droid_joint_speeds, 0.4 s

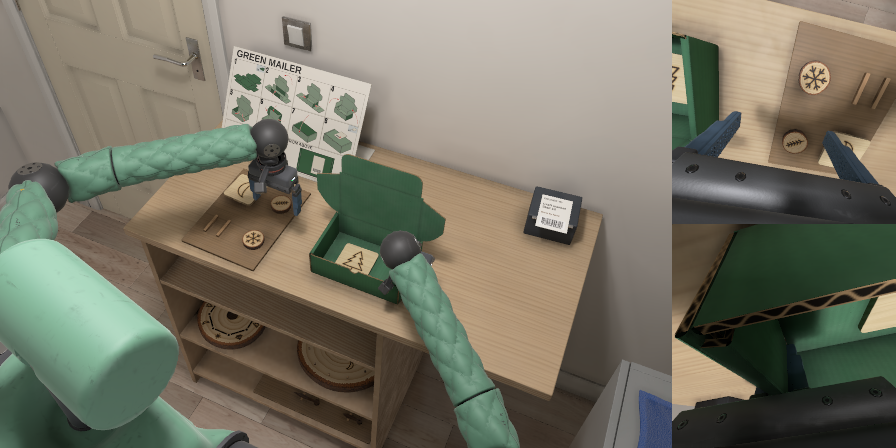R joints 39 31 -48 102 25 -84 47, 855 -149 905, 54 -1 -84, 0 100 -1, 9. L joints 72 42 -76 96 76 -92 49, 827 213 996, 1 0 -100, 4 100 0, 108. Torso joints 779. Base. Camera -116 -422 2172, 60 30 -75, 43 -90 -2

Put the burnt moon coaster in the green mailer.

[0.00, 0.00, 0.00, 0.00, 0.00, 0.00, 0.00, 1.00, -0.02, 0.12, 0.01, -0.30, 0.01, 0.11, -0.45, 0.00, 0.000, 0.000, 0.000, 0.000]
